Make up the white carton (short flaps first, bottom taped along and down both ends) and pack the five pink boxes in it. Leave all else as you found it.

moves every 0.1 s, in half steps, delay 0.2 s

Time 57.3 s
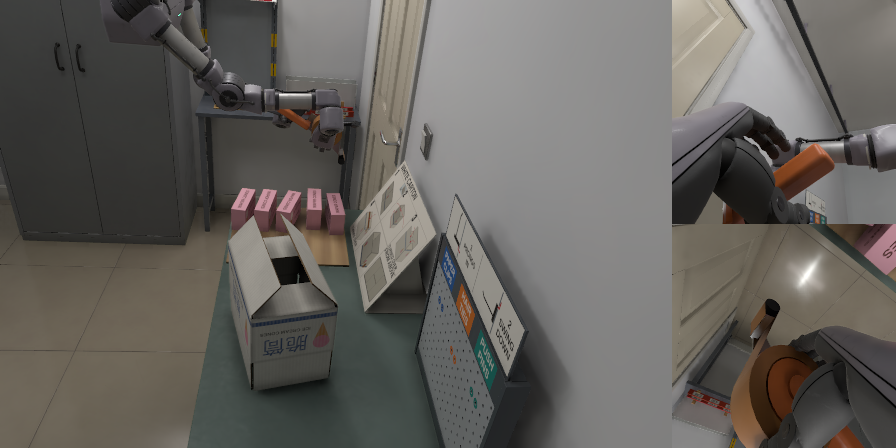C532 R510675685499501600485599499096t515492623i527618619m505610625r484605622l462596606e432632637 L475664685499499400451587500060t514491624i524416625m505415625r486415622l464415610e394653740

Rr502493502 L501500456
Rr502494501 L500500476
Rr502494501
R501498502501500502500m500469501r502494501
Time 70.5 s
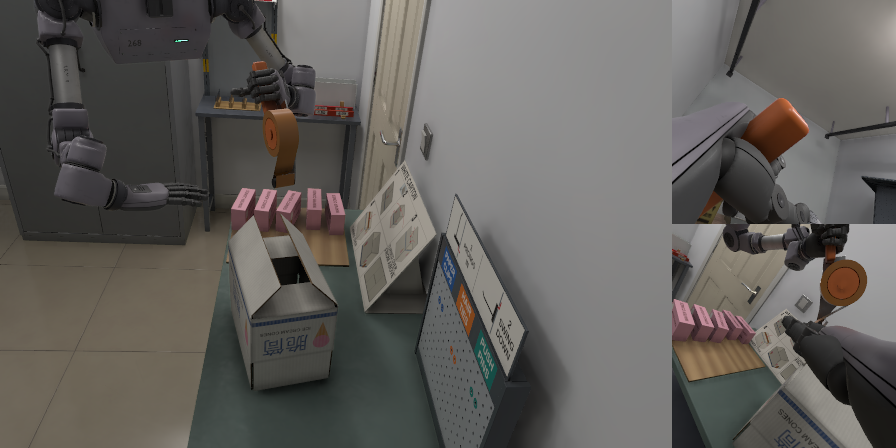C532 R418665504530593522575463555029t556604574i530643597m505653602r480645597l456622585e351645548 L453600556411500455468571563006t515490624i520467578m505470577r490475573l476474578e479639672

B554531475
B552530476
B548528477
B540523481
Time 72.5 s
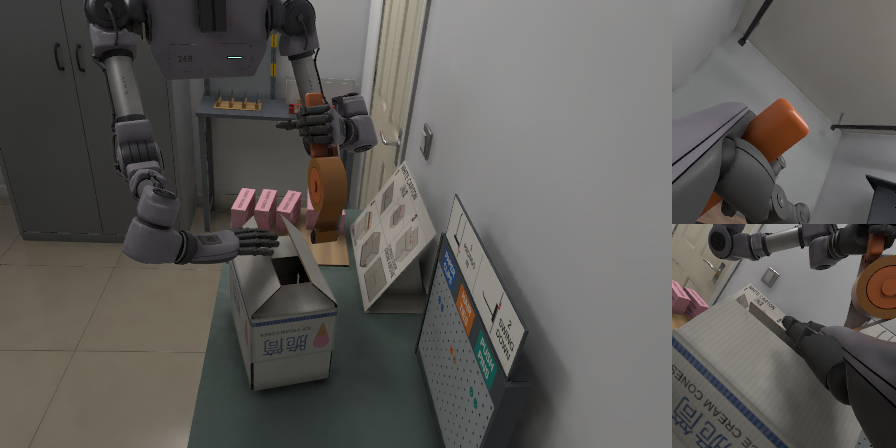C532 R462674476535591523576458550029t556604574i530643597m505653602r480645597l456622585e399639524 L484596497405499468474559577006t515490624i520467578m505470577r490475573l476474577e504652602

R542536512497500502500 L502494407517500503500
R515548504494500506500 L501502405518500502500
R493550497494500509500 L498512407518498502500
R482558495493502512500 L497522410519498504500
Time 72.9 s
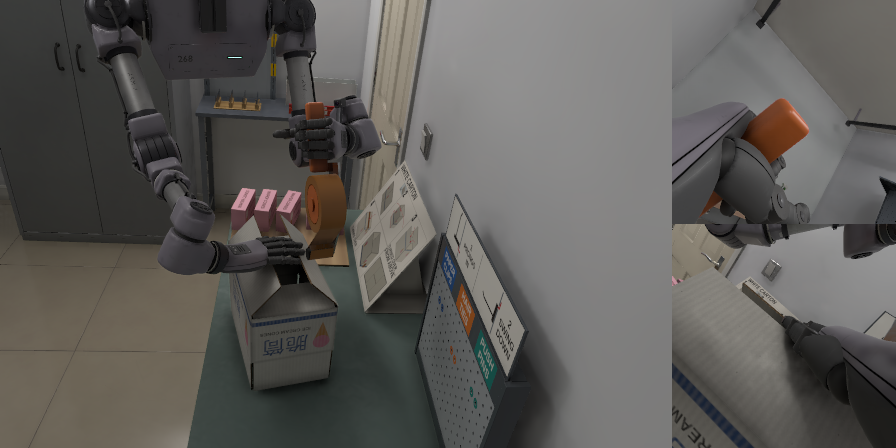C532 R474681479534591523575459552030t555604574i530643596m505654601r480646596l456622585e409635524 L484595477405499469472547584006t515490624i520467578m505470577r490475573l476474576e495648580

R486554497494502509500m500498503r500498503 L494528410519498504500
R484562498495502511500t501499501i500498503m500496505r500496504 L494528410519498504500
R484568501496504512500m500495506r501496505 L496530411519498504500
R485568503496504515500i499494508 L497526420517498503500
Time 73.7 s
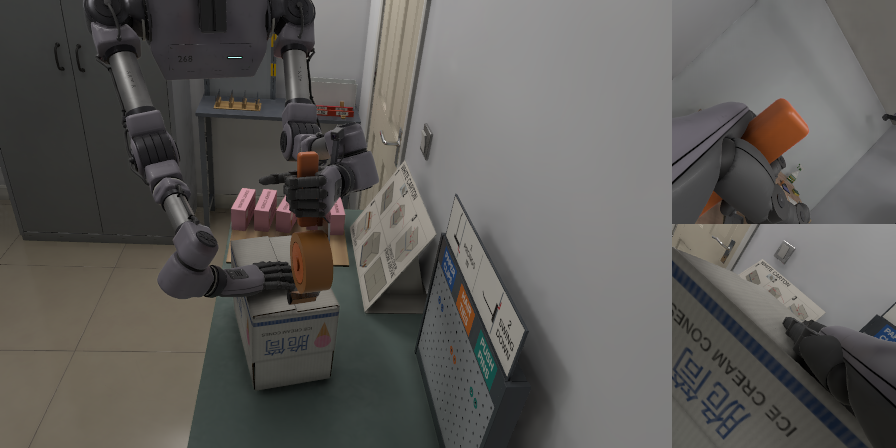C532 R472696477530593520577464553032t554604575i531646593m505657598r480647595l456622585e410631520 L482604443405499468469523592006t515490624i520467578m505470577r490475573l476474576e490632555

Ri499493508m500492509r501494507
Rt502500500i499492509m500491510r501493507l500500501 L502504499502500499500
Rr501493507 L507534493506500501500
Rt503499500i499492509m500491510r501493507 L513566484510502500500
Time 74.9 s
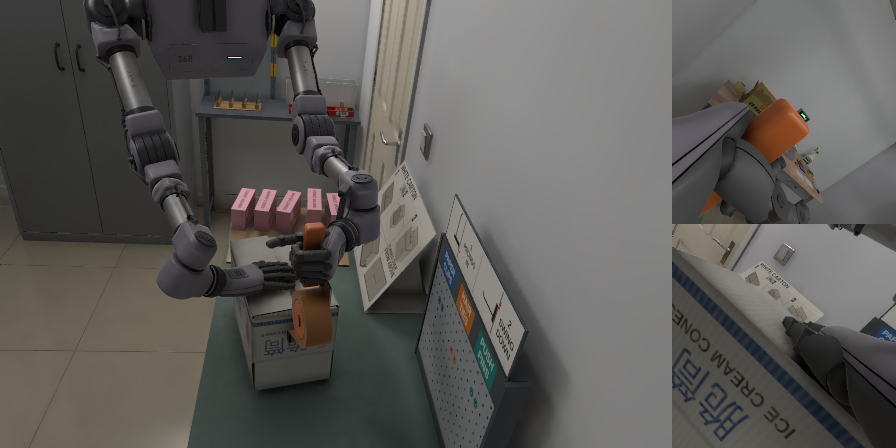C532 R472696477531593520576463553031t555604574i530644596m505655601r480645597l456622586e410631519 L487634433405499469469501595006t515490624i520467578m505470577r490475573l476474576e497624548

Rt502499500m500489511 L491504523518498502500
Rt499500501i499492508m500489511 L491502523519498504500
Ri499491509 L492504517518498505500
Rt499500501l500501497 L495504511515498504500
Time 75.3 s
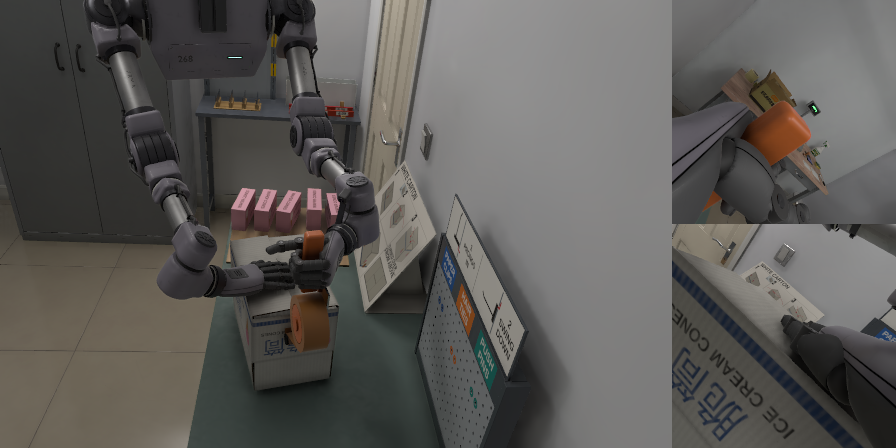C532 R472696477532593520576463554031t557603574i530644596m505654601r480644598l456621587e409631519 L486637436405500469469491595007t514491624i520468577m505470577r490475573l475473577e496626550

Rm500489511l500501497 L495494511512498504500t501498500
Rt498501500l500502496 L493478514512498504500
Rm500488512l499502495 L491470516514498503500
Rr501494506l499503494 L493466514514496503500
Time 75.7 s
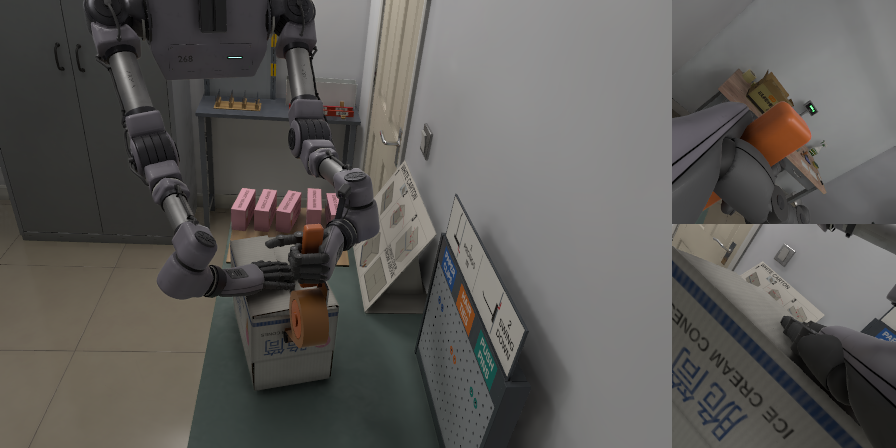C532 R472696477532593520576463554031t557603575i530643596m505654601r480644598l456621587e410632520 L486635437405500470470494595007t514491624i520467577m505470577r490475573l475473577e495628552

Rt498501500i499491509l499503495 L494466516511496502500
Rl500500501 L493468519511498502500
L491476526507498500500
Rt499500500r501495506l501497504 L486484533502496499500
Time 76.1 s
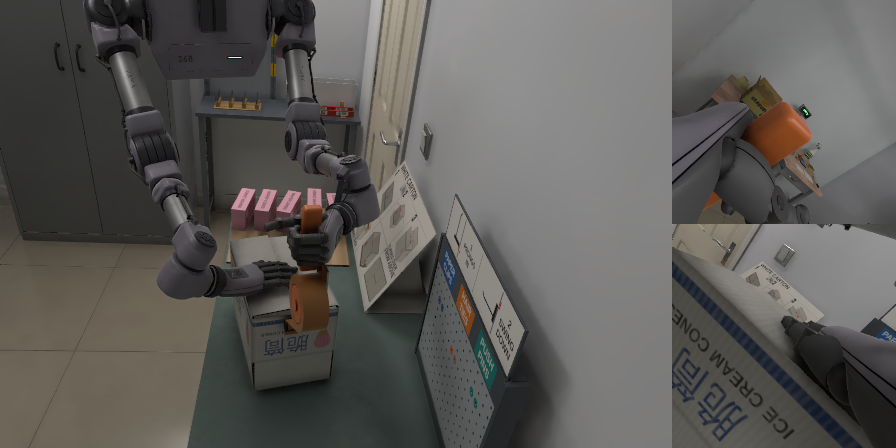C532 R472696477532593520576463554030t556604574i530643596m505654601r480644598l455624582e410631519 L485628440405500470470498595007t514491624i520467577m505470577r490475573l475473577e493631554

L484492540497496499500
Rt498500500i499491510 L483494543493498497500
Rt498501500r501495505 L486496543495498496500
Rt497501500m500487512r501496504 L486496543493498497500
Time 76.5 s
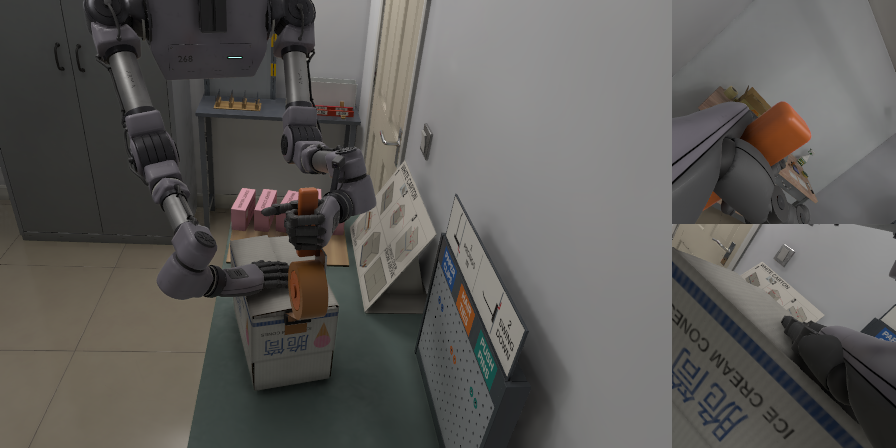C532 R472696477532593520576463554030t556604574i530643596m505654601r480645598l456622585e410631519 L483622446405500470470510595007t514491624i520467577m505470577r490475573l475473577e490636559

Ri499490510 L484500544492498496500
Rr501495505 L484504544492498496500
Rt501500500i499490509 L486506543491498497500
Ri499491509m500487513 L486508543489498498500
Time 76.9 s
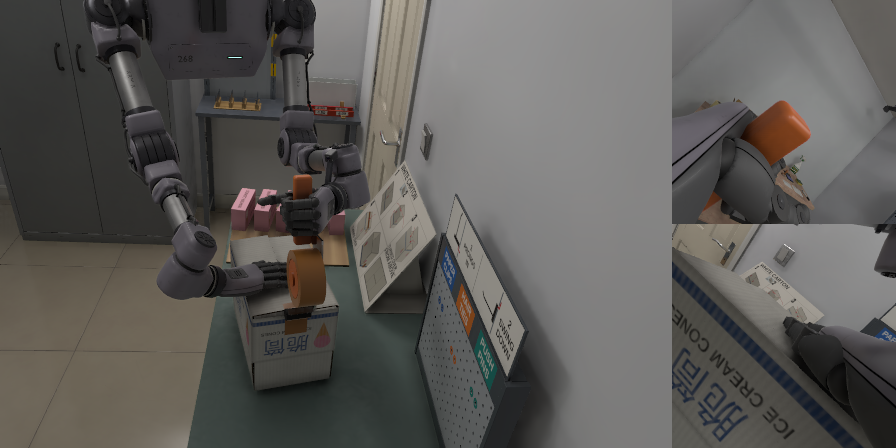C532 R472696477532593520576463553030t554604574i530644597m505654601r480644598l456622585e409631519 L480621454405501470470522593007t515491624i520467577m505470577r490475573l475473577e488641566

Ri499491509 L484508544489498498500
Ri499491509 L484508544491500497500
Rt501499500 L484508544489500495500
Rt502499500 L485510546491498497500
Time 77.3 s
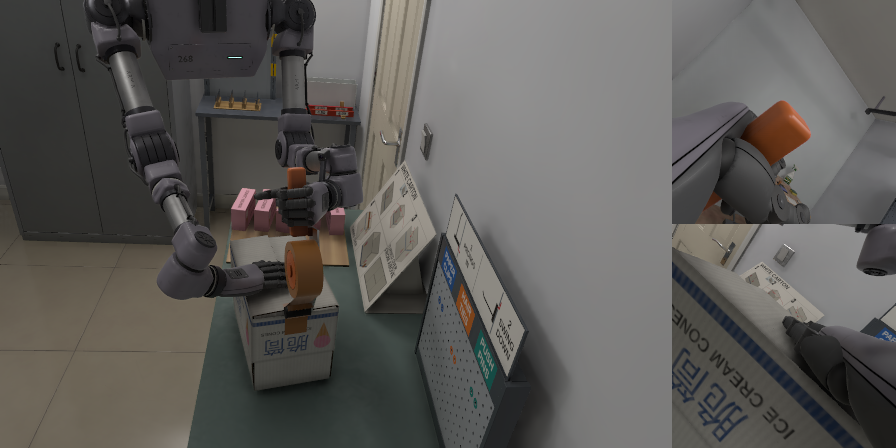C532 R472696477532593520576463553029t555604574i530643597m505654601r480644598l456622585e409631519 L477621463405500469471537588007t515490624i520467577m505470577r490475573l475473577e485646573

Rt501499500 L483512550492498498500
Rr501496505 L483512553493500500500
L481514554494500499500
Ri499490510 L481514551497500499500
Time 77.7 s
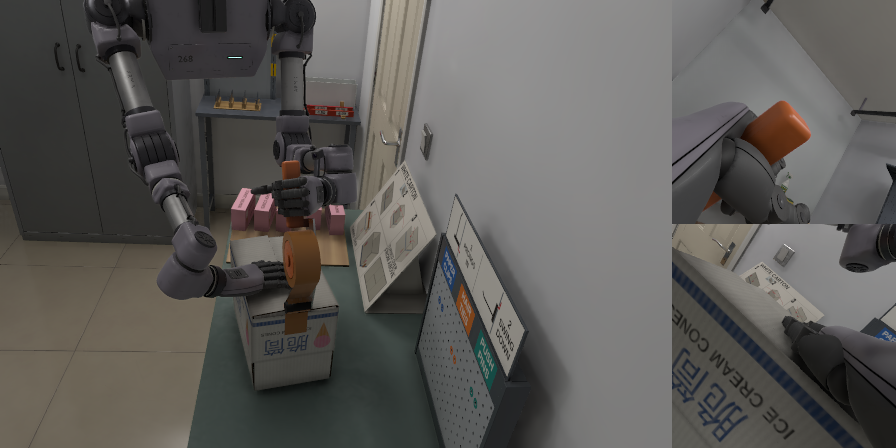C532 R472696477532593520576462553030t556604574i530643597m505654601r480644598l456622585e409631519 L474622473405501469473549583006t515490624i520467577m505470577r490475573l475473577e483650581

Rr501496504 L488510532498500501500
Rm500486513
L499504503
Rm500486514
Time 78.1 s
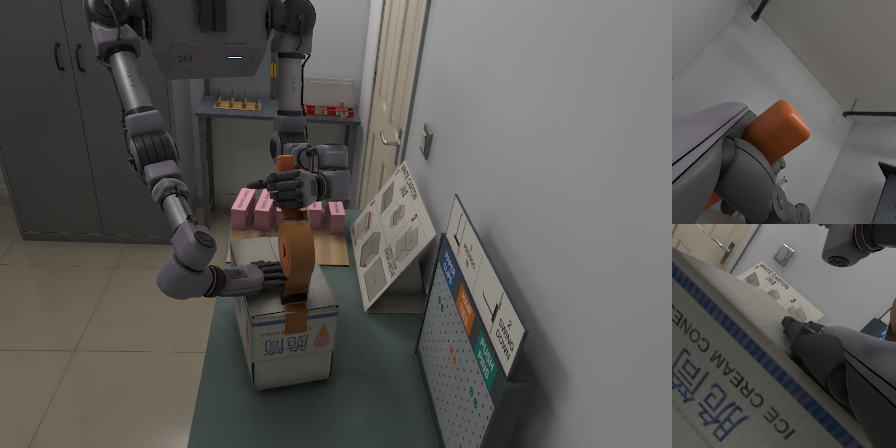C532 R472696477532593520576462553030t556603574i530643597m505654601r480645598l456622585e409631519 L471624481405501468474553581006t515490624i520467577m505470577r490475573l476473577e480653589

R492516503
R492492503
R492468503m500486513
R494472502m500487511r500500501
Ri500501499m500494505r500503497
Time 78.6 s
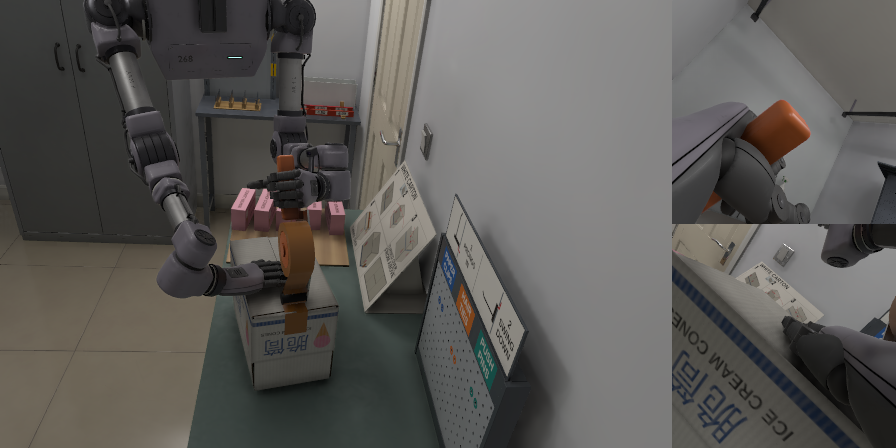C532 R472694477531593520576463553028t556603574i530640600m505651605r480642600l456622585e409633521 L471624481405501469474553581006t515490624i520467577m505470577r490475573l476473577e481653590

Ri501507493m500497502
Ri501508492m500499500r500503497
R493500497i501506494m500500499r500503496
R465496487496502505500
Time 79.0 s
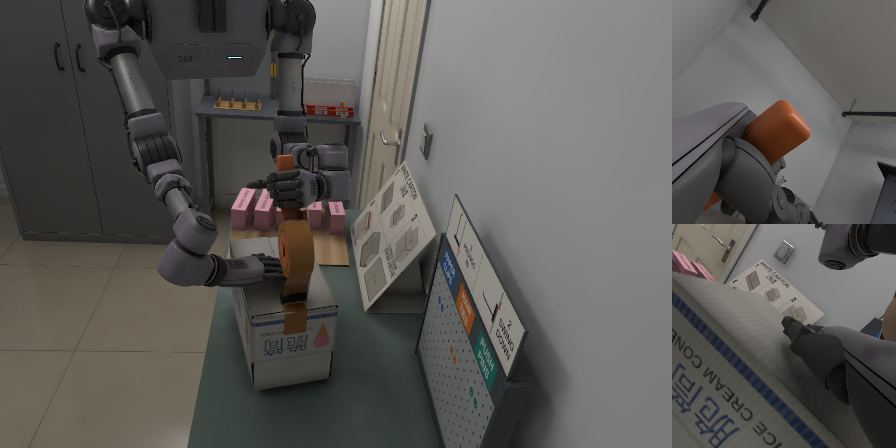C532 R471691477527594518578467553022t556603574i529637603m505643612r480642601l456622585e410635524 L471624481405501469474553581006t515490624i520467577m505470577r490475573l476473577e481653590

R432492478494502509500m500501499
R417492477495502511500m500506495
R421492476494502509500m500507493
R449494486m500507493
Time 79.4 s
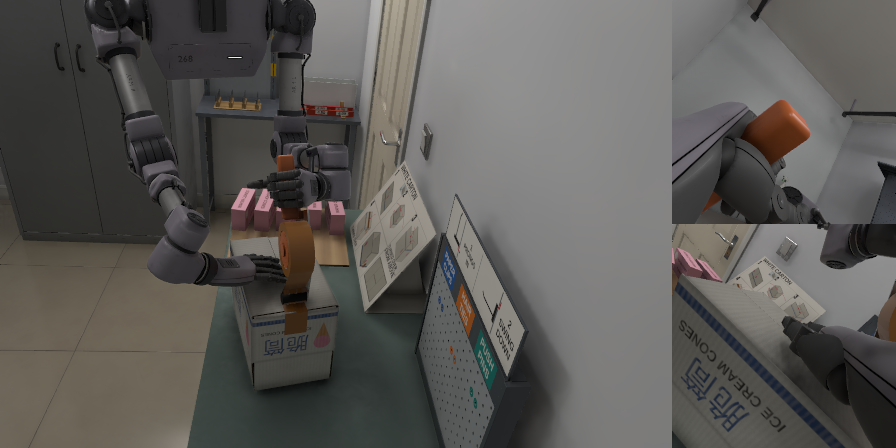C532 R464690475524596516580471553025t556603574i530643597m505643611r480642601l456622585e406637524 L471624481405501469474553581006t515490624i520467577m505470577r490475573l476473577e481653590

R482500495499500503500m500505495
R500516500
R501530502
R499538503
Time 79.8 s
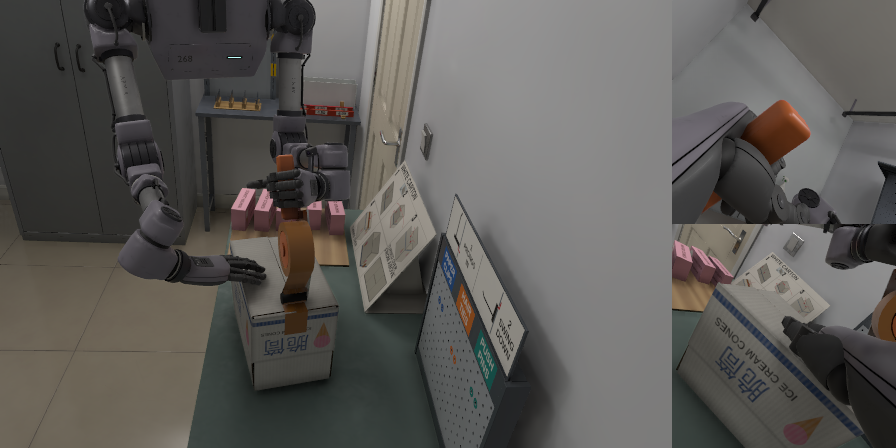C532 R452689471520597513581476553029t556603574i530643597m505652603r480642601l456622585e400639524 L471624481405501468474553581006t515490624i520467577m505470577r490475573l476473577e481653590

R500540500r500502498
R497534502i500499501r500500499
R495524503m500497504r500496504
Ri500496505m500494508r500496504l500500501
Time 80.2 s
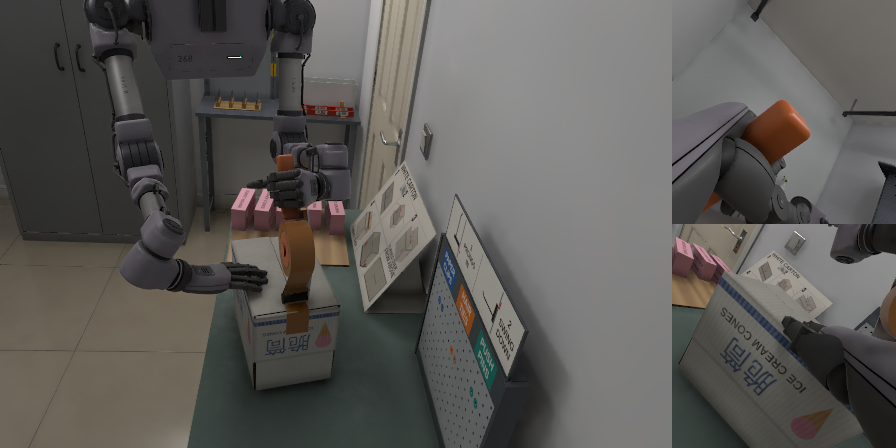C532 R453693471522597513581474553032t556603574i531645595m505656598r480646596l456622585e400638522 L471624481405501468474553581006t515490624i520467577m505470577r490475573l476473576e481653590

Rm500493510r501495505l500499501
Ri499495506m500492510r501494506l500499501 L498504504
Ri499495507m500493509r501494506 L493508522501502502500
Ri499494507m500492509r501493506 L486510543498502501500
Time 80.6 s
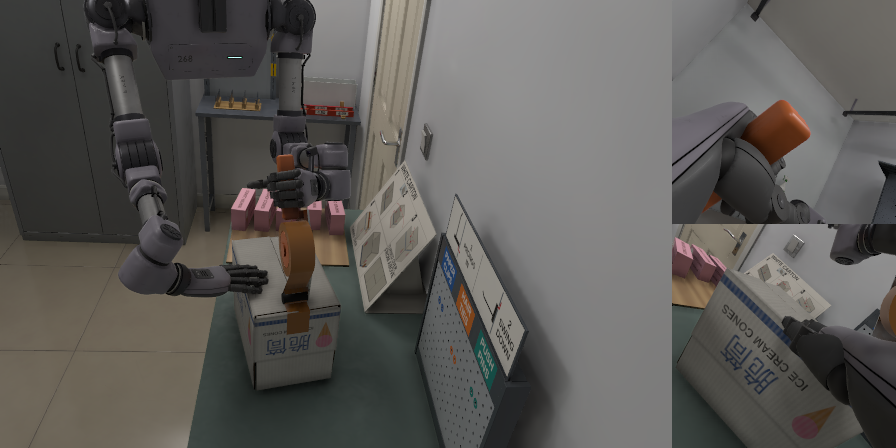C532 R453695471525596514580472554035t556603574i531647591m505659595r480648593l456622585e399638522 L471624481405501468474553581006t515490624i520467577m505470577r490475573l476473576e481653590

Ri499493508m500492510 L483512553497500502500
Ri499494508m500491510r501495504 L481512554497500502500
Ri499492509m500490511r500497502 L480512557496500501500
Rm500487514r501496504 L480514559496500501500
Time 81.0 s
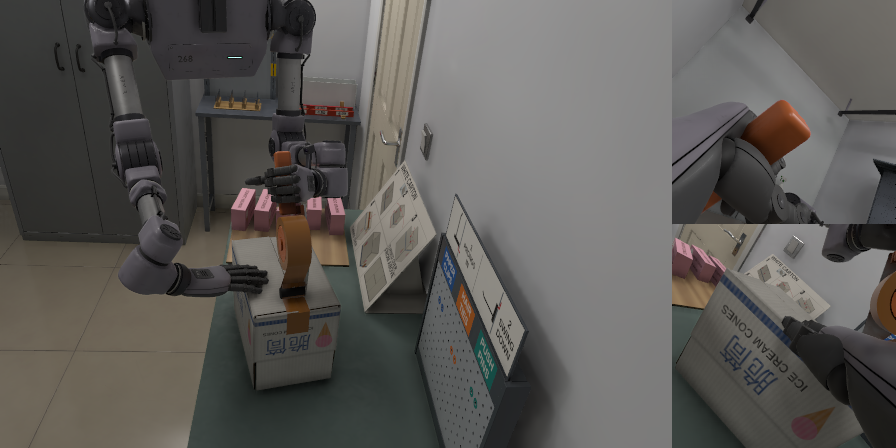C532 R453695471525596514579471554034t556603574i531647592m505658596r480647594l456622585e399638522 L469625488405502469475556579006t515490624i520467577m505470577r490475573l476473577e479654596

Ri499490511m500488513r501495504 L479514562497500502500
Rr501495505 L479514562497502502500
Rm500488513r501495506 L479514562497502502500
Ri499490511m500488513 L479514562497500502500
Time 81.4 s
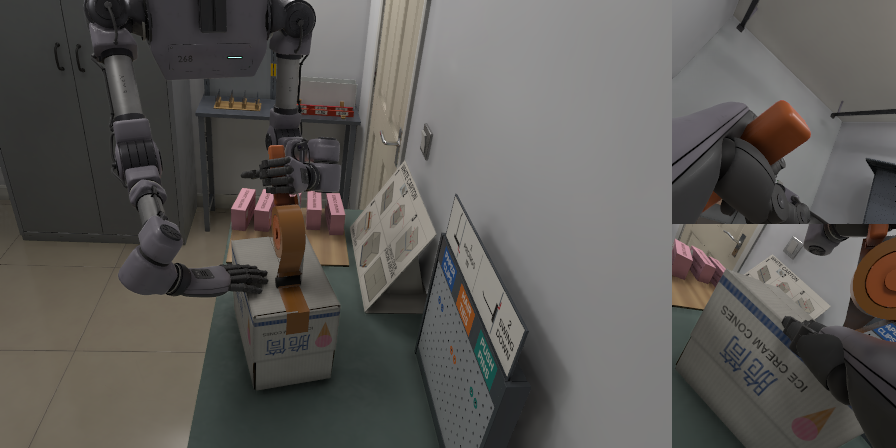C532 R453695471525596515579471553033t556603574i531646593m505657597r480646593l456622585e399638521 L465627501405502468476561576006t515490624i520467577m505471577r490475573l476473577e475656608

Ri499489512m500488513r501495507 L479514565496500501500
Ri499488512m500487514 L480512564
Ri498488513r501494507 L479512562498502501500
Ri498487513m500486515r501494507 L478512563498502501500
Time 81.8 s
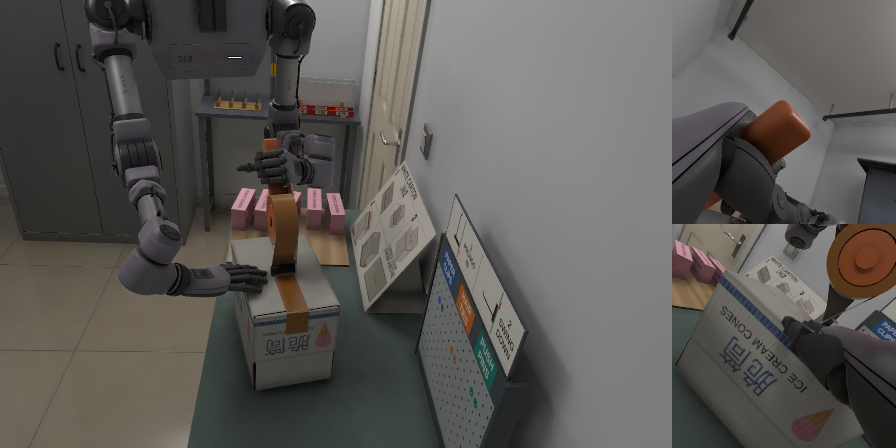C532 R453695471525596515579471554033t556603574i531646594m505657598r480646594l456622586e399637521 L460629514405501468477566572006t515490624i520467577m505471577r490475573l476473577e473655621

Rm500486515r501494507 L479512565499500503500
Rm500485515r501494507 L479510565
Ri498487512m500484516r501494507 L480510564501502502500
Ri498487512r501494508 L479510562
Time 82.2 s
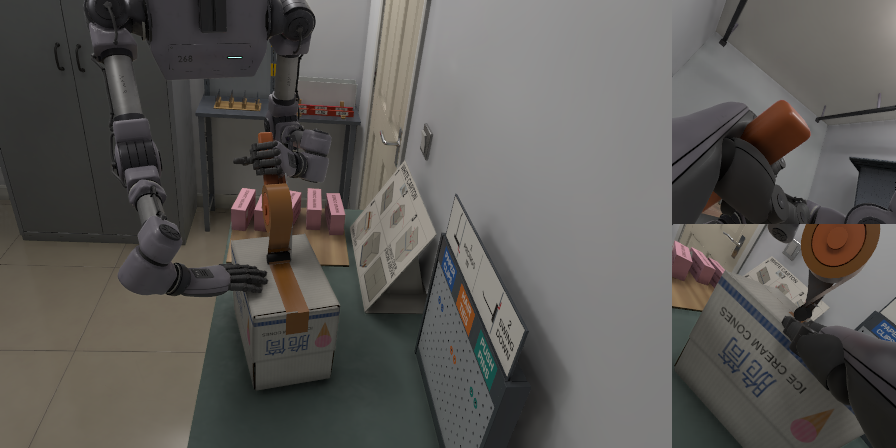C532 R454694471526595515579470554032t556603574i530644596m505655599r480645596l456622586e399637521 L456631527405501468478569569006t515490624i520467577m505471577r490475573l476473577e472653634

Rm500484515r501494508 L479510565502502503500
Ri498487512m500484515r501495506 L477508566502500503500
L479508565502500503500
Ri498487512m500484515r501495506 L479510562499500503500
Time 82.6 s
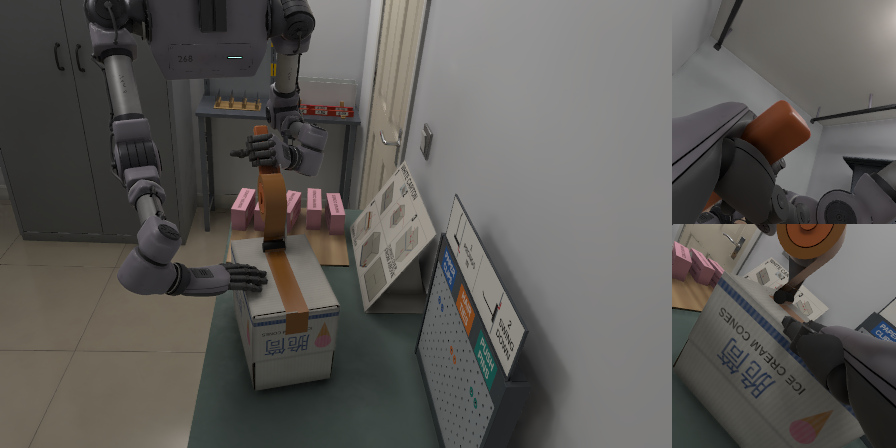C532 R454694471526595516579470554031t556603574i530643597m505654601r480645598l456622586e399638521 L453632538405502469479571567006t515490624i520467577m505471577r490475573l476473577e471648648

Ri498488512r501496504 L482518556494502499500
L483524553488502496500
L484524552483502497500
Rr501496504 L483522550482500498500
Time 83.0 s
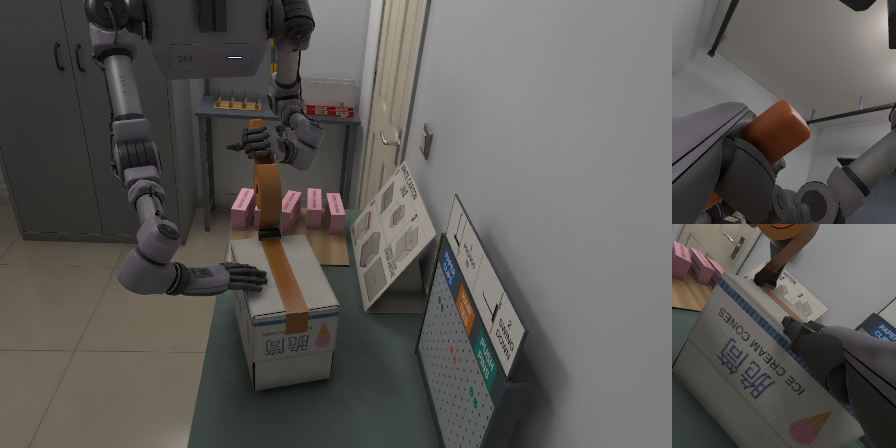C532 R454694471527595515579469554030t556603574i530643597m505654602r480644599l456622586e399638521 L448634553405501468480575564006t515490624i520467577m505471577r490475573l476473577e472642660

L485524549479500495500
Rm500484515r501496503 L484524547478502493500
L487528538480502492500
Ri499488511 L490532528481502493500
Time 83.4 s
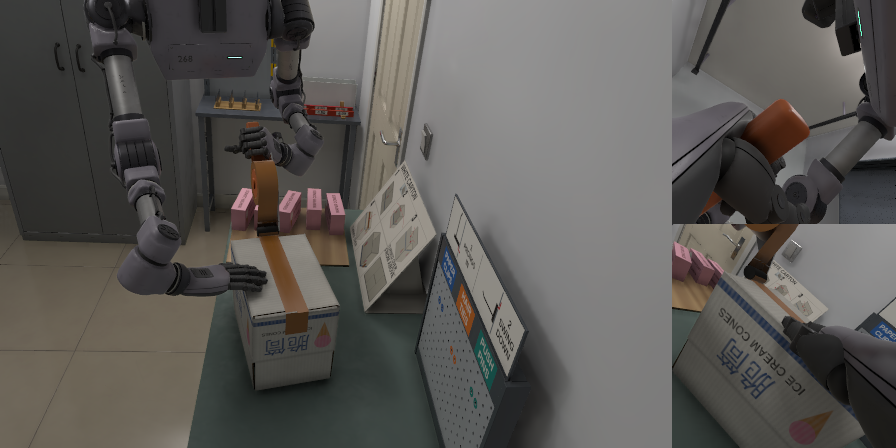C532 R454694471527595516579469554030t556603574i530643597m505654601r480644598l456622586e399638521 L445638562405500468482582554006t515490624i520467577m505471577r490475573l476473576e472638665

Rr501495505 L492538524480502492500
Rm500483515 L492538520482502491500
L492540520483500492500
L492540520483500492500
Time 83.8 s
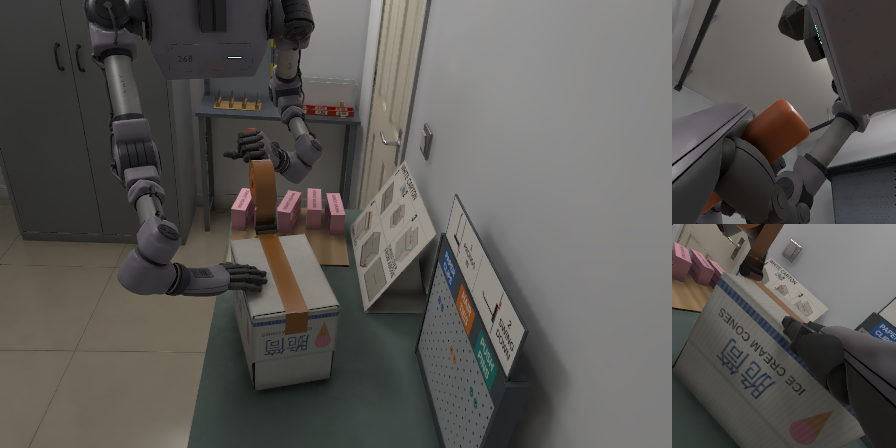C532 R454694471526595516579469554030t556603574i530643597m505654601r480644598l456622586e399637521 L442646570405499468486590541006t515490624i520467577m505471577r490475573l476474576e471638665

Ri499489511 L493540522482502491500
L495538521482502491500
Rm500483515 L493538522483502492500
L493540519483500492500
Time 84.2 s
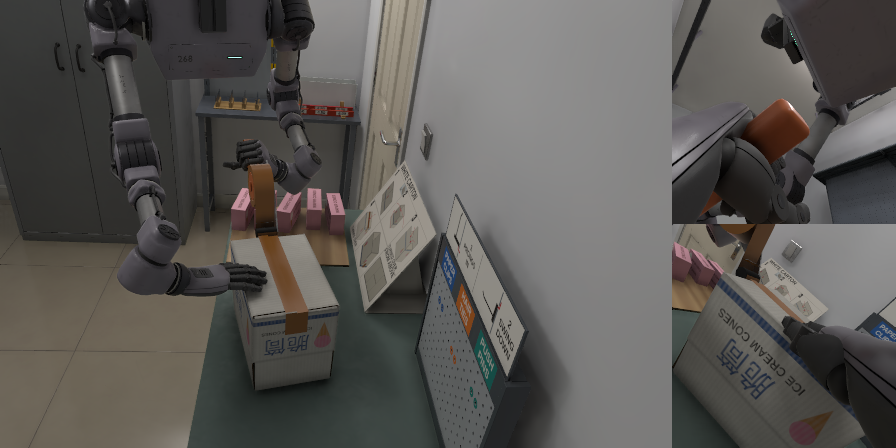C532 R454694471526595516579469554030t556603574i530643597m505653602r480643598l456622586e399637521 L441655575405500468490595530006t515490624i520467577m505471577r490475573l476474576e470640662

Rr501496505 L496534505484500491500
Rm500483516 L502526489486502493500
Ri499489510r501495506 L508516473489502495500
Rr501497504 L511508466
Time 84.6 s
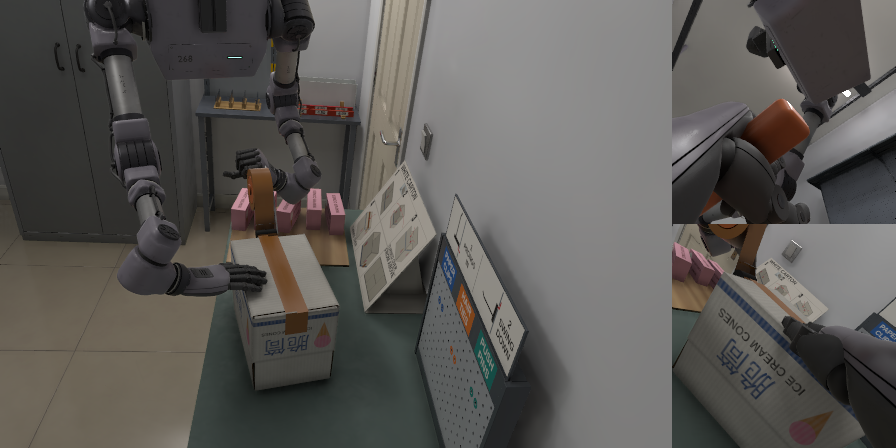C532 R454694471526595516579469554030t556603574i530643597m505653601r480644598l456622586e399637521 L440663578405500468493598520006t515490624i520467577m505471577r490475573l476474576e470643658

L508502476497500495500
L504502488
Ri499490509r500498503 L503516493
Ri499491509 L502532492
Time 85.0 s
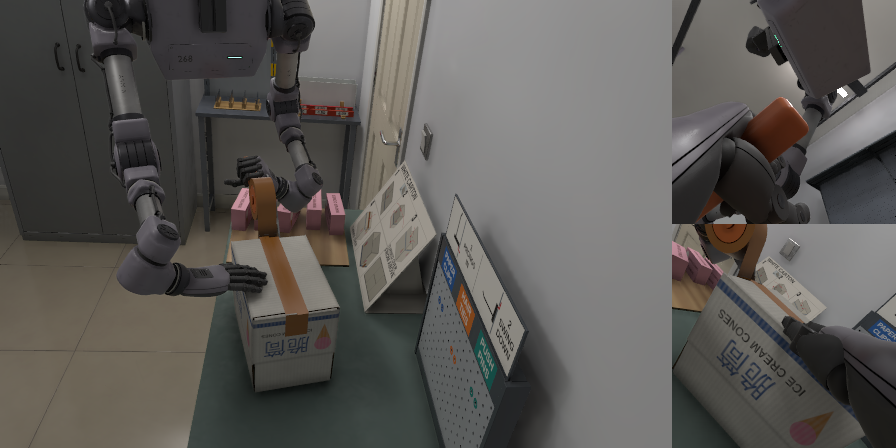C532 R454694471526595516580469552030t556603574i530642598m505653602r480644599l456622586e399637521 L441666573405500468494598518006t515490624i520466577m505471577r490476573l476474576e471646653

Rr500498502 L502538492493502497500
Ri499490510 L502540492
Ri499491510 L502540492492504496500
Rr500498502 L500538493
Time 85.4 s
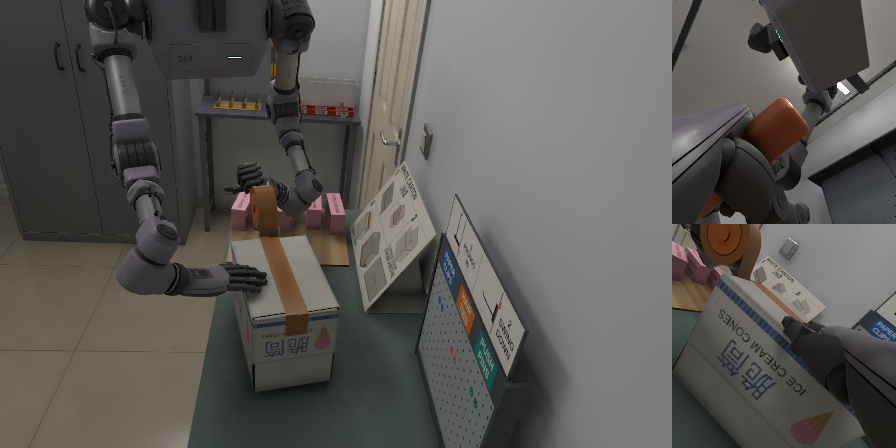C532 R454694471527595516580469552030t556603574i530643597m505654602r480645598l456622586e399637521 L441672572406500467493598519006t515490624i520466577m505471577r490476573l476474576e471647650

Ri499491509 L501522494
hold
Ri499492508
Rm500482516
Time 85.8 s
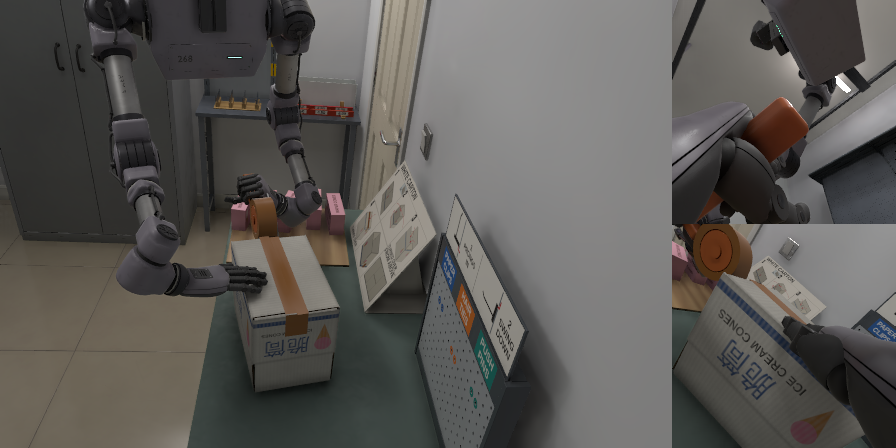C532 R454694471526595516580469552030t556603574i530643598m505654601r480645598l456622586e399637521 L441679572406499467492598520006t515490624i520466577m505471577r490476573l476474576e472650645

Ri499491508 L501494494495504496500
L501474497507504500500
L499454503521504505500
L498444508529504507500
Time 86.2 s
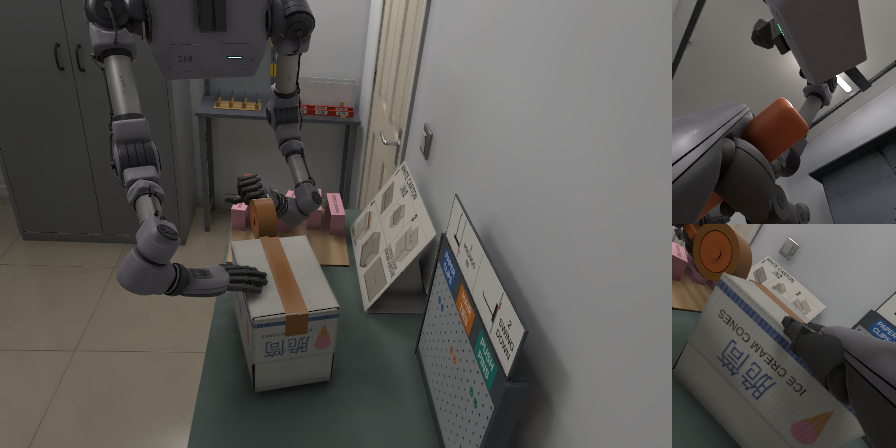C532 R454694471526595516580469552030t556603574i530643597m505654601r480645598l456622586e399637521 L441679572406500467492597522006t515490624i520466577m505471577r490476573l476474576e472649645

Ri499490509 L496446512533502509500
L496456512534500511500
R493522507i499490510 L497466509534500511500
R496514508i499490510m500481516 L497472509537500511500
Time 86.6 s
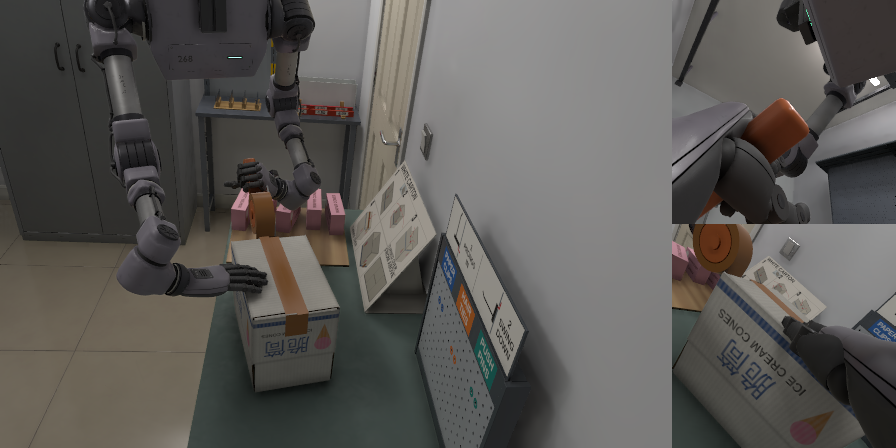C532 R454694470526595516580469552030t556603574i530642597m505654602r480645598l456622586e399637521 L441668573405500469486588545006t515490624i520466577m505471577r490476573l476474576e470644656

R500502510 L497478509534498511500
R502492511r500499501 L498486508521498505500
R506484508i499493506m500483514r500501499
R507476507i499495505m500486511r500502498
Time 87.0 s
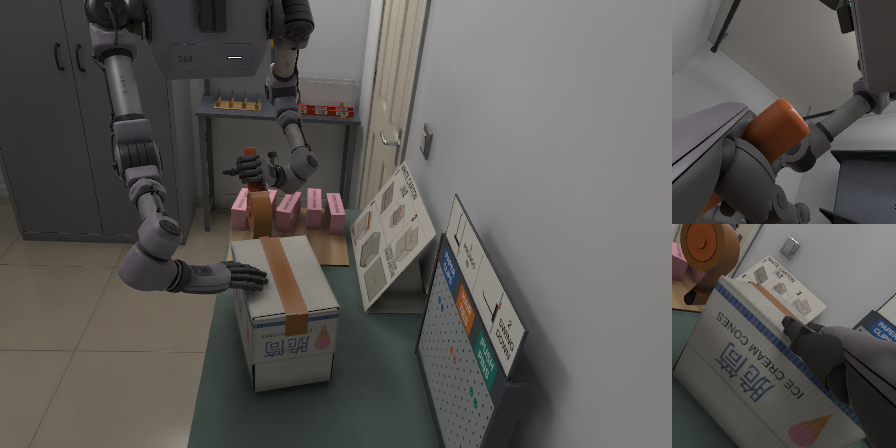C532 R454692471525596515580471552025t556603574i530638602m505649606r480643600l456622586e399638522 L441663574405499469478571566006t515490624i520466577m505471577r490476573l476474576e468637666

R509470506i500502499 L498500501
R506478506i501507493
Ri501508492m500505496
Ri501507493m500513490
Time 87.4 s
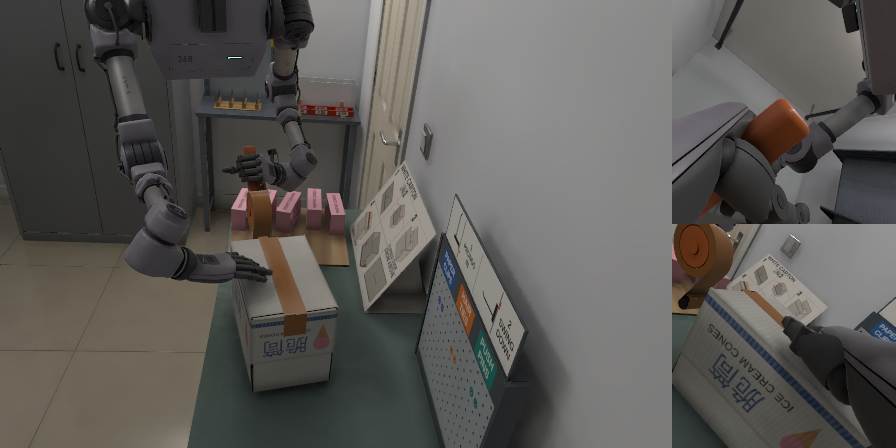C532 R456686472521597513581475553016t556603574i529634606m505635618r480645598l456622586e401639525 L441662575405500469478571567006t515490624i520466577m505471577r490476573l476474576e468636668

Rm500514489
Rt499501500i500502498m500511491
Rm500507493
hold
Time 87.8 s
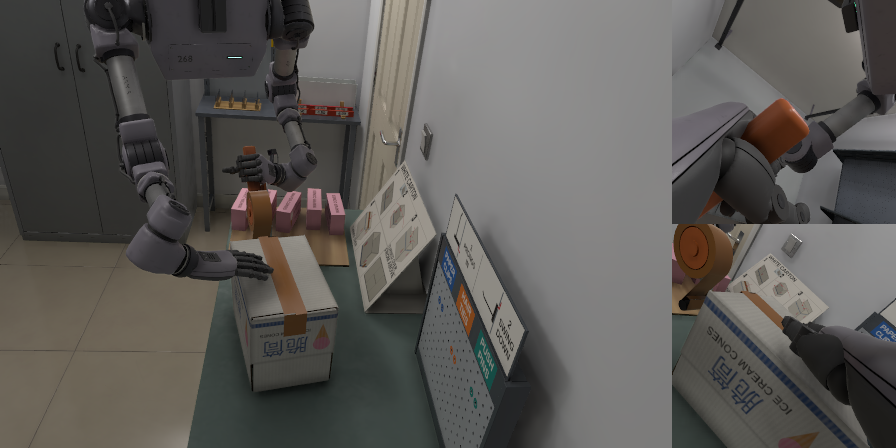C532 R456686473520597513581476553027t556603574i530643597m505647608r480645598l456622586e402639525 L441662575405500469478571567006t515490624i520466577m505471577r490476573l476474576e468636668

Rm500502497
hold
hold
R461494521503516493500 L498484501
R421488544505530489500 L499470503
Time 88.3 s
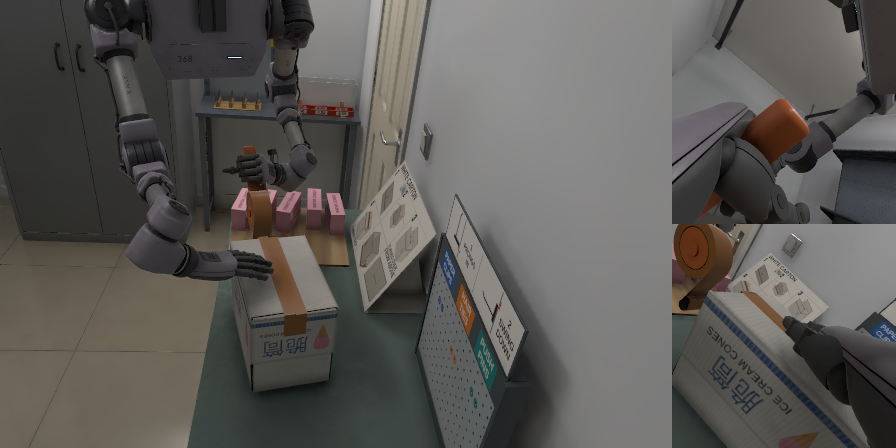C532 R456686472520597513581476553029t555604574i530643597m505653602r480645598l456622586e402639525 L441662575405500469478571567006t515490624i520466577m505471577r490476573l476474576e468636667

R400488563507536488500 L496464508
R410484563505540487500 L499464506
R419488574504546485500 L499464503
R431494588503550486500 L496466505
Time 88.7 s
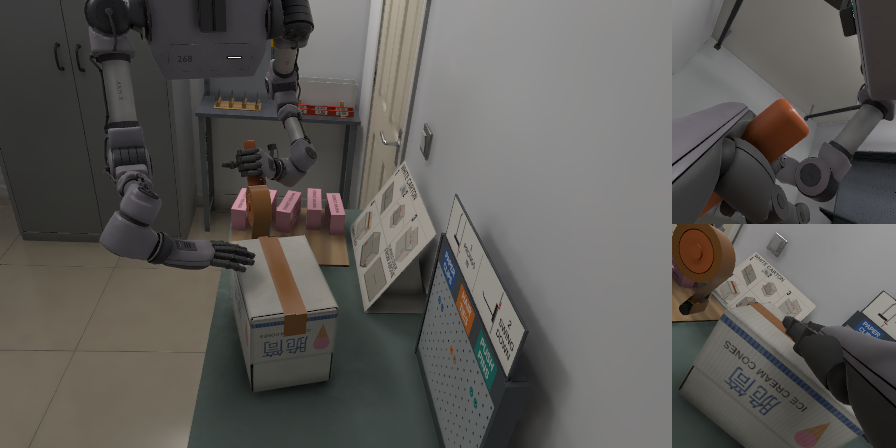C532 R445684478526596511587471541029t555604574i530643597m505653602r480645598l456622586e385650538 L440658575405500469478571567006t515490624i520466577m505471577r490476573l476474576e468633670

R446498599502554484500 L497466507
R456500607500560486500 L501464504
R459502607500560486500 L499466506
R463500600498558487500 L499466503
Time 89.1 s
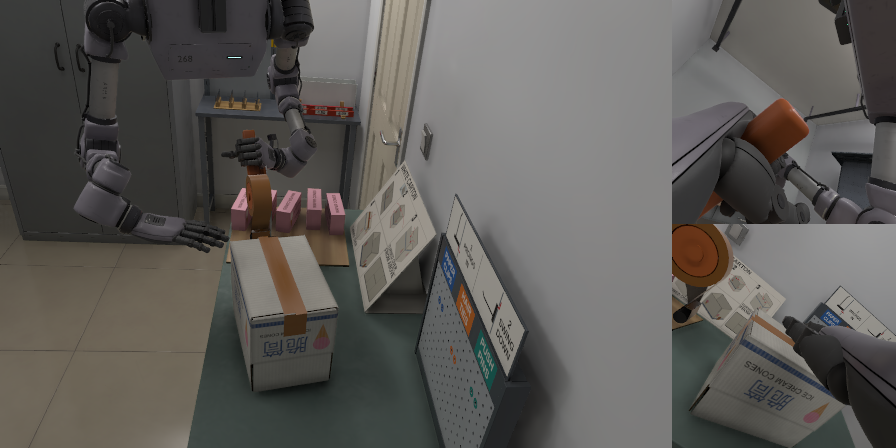C532 R430681494538593502592462508029t555604574i530643597m505653602r480645598l456622586e357654568 L440651576405500469478571567006t515490624i520466577m505471577r490476573l476474576e469630674

R475500563500536493500 L498478501
hold
hold
R499500498500500500500 Ll500500497
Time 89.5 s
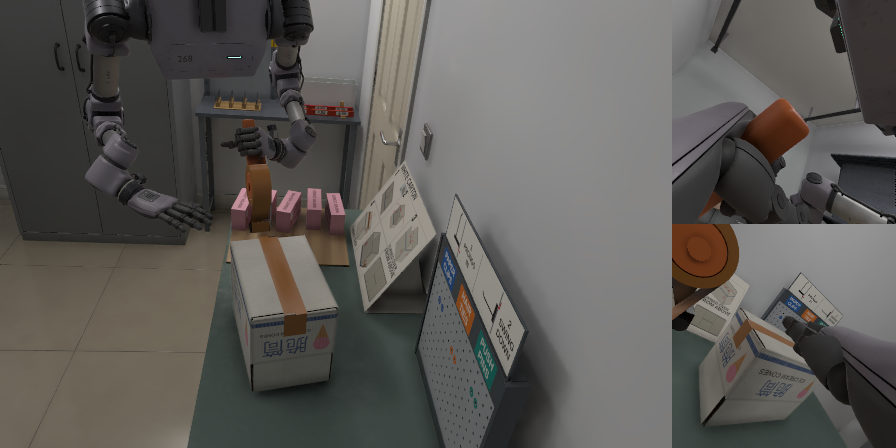C532 R421682516544588484583453469029t555604574i530643597m505653602r480645598l456622586e350645603 L440644577405500469478571567006t515490624i520466577m505471577r490476573l476474576e470627677

R499502503
hold
hold
B497501504
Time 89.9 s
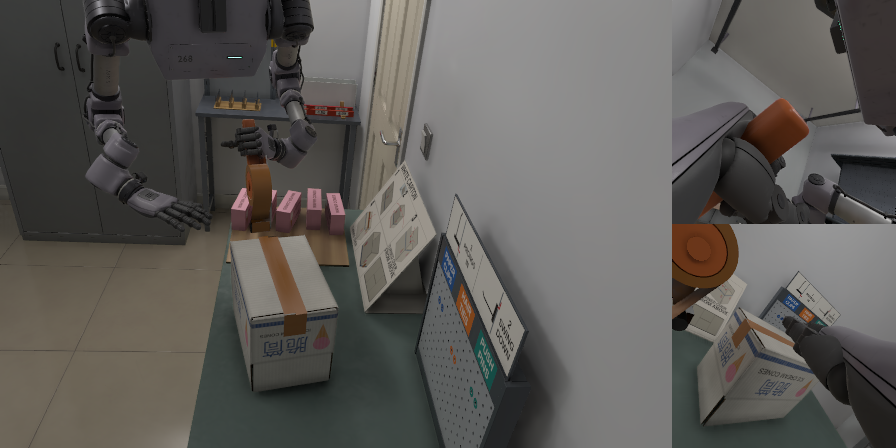C532 R421681516544588483583453469029t555604574i530643597m505653602r480645598l456622586e350644604 L440644577405500469478571567006t515490624i520466577m505471577r490476573l476474576e470627677

B493502512
B488504521
B483505529
B479506537
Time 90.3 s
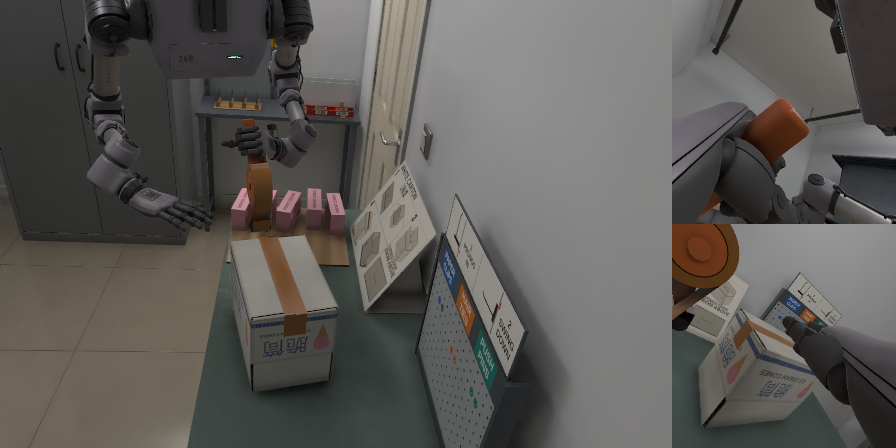C532 R422681516544588484583453470029t555604574i530643597m505653602r480645598l456622586e350645604 L440644577405500468477571567006t515490624i520466577m505471577r490476573l476474576e469627679

B474508545
B470509551
B466510559
B463510564
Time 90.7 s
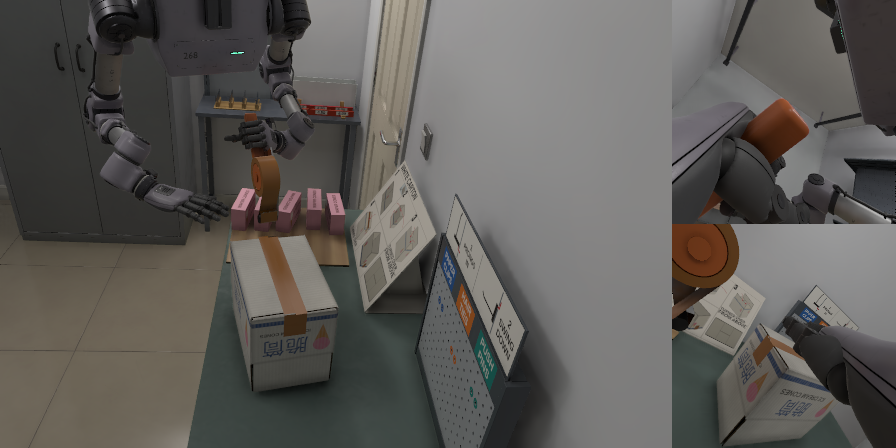C532 R430682526545588489586453479029t555604574i530643597m505653602r480645598l456622586e349645606 L441644589409500458470571564006t515490624i520466577m505471577r490476573l476474576e459627692

B460511569
B457512574
B456512576
L500498500498500497500 B454512579
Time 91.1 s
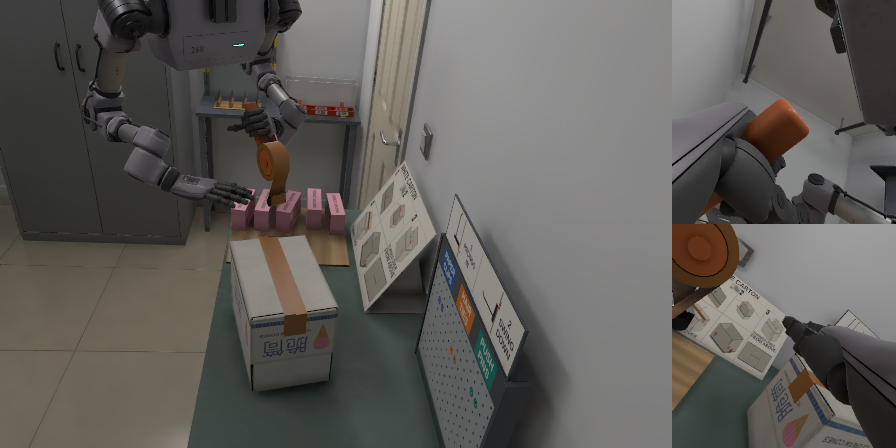C532 R441681545547588497588453496029t555604574i530643597m505653602r480645598l456622586e347645608 L440644609419500441458571557006t515490624i520466577m505471577r490476573l476474576e438627714

B453512582
L498500501 B453512582
B452512583
B451513584
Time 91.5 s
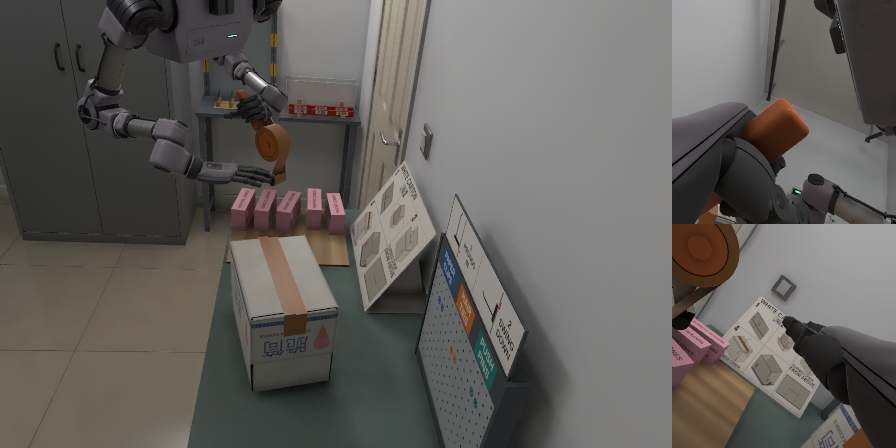C532 R450682572546588509587453517029t555604574i530643597m505653602r480645598l456622586e343645610 L434644633435500424446571545006t515490624i520466577m505471577r490476573l476474576e408627734

B453513581
B455512578
B457511574
B460511569
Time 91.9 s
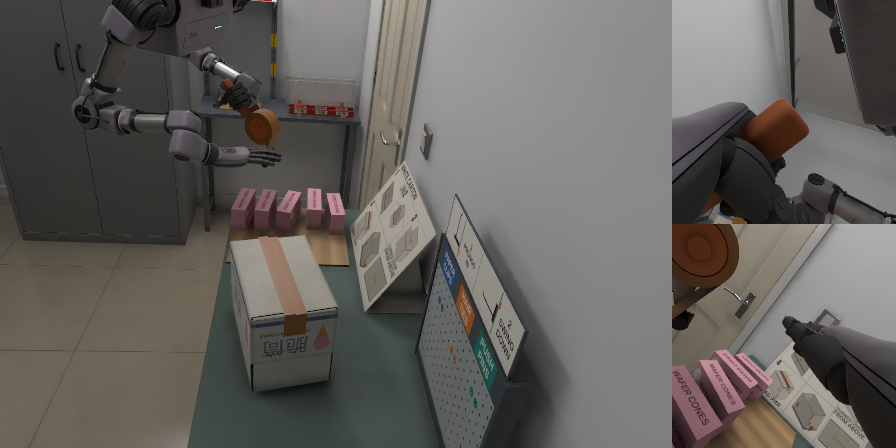C532 R452682600542588520580453538029t555604574i530643597m505653602r480645598l456622586e339645611 L421644656456500410437571531006t515490624i520466577m505471577r490476573l476474576e371627747

B462511566
B466510560
B469509554
B473508547
